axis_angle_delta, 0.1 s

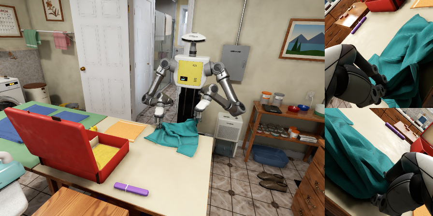R 565 -124 846, 16 1 -99, 98 12 16, 0, tips 19 51 132, 29 66 139, 9 67 142, -11 47 60. L 553 154 955, 0 1 -100, -91 41 0, 0, tips 19 -54 131, 29 -60 137, 5 -42 130, -11 -51 131. Base. Camera 1653 224 1497, -88 -27 -40, -31 95 4

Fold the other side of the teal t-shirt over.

right position: -2.3 0.4 0.1; rotation: 0.28 0.89 0.36 1.4; thumb: 0.2 2.5 -1.4; index: -0.9 -3.1 -1.2; middle: -0.4 -3.3 -1.8; ring: 0.0 0.0 0.0
left position: -1.1 -0.2 -0.6; rotation: -0.42 0.07 0.90 1.1; gripper: 0.0; thumb: 0.2 -2.4 -1.4; index: -1.0 2.8 -1.2; middle: 0.0 0.1 -0.1; ring: 0.0 -0.1 0.0
base: 0.0 0.0 0.0
